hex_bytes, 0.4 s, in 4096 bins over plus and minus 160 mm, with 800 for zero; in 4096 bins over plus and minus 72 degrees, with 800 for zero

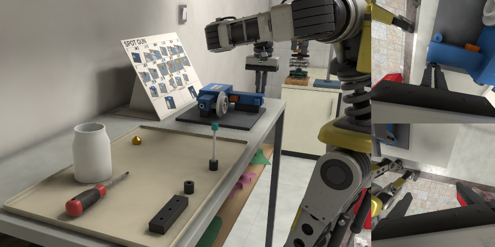R 436 170 1446, 0 100 0, -4 0 100, 110. L 275 304 1327, 0 100 1, -92 0 39, 8. Base. Camera 391, 0 31 95, 100 -1 0

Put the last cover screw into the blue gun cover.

800800800800800800000801800840800800800EF6800800800
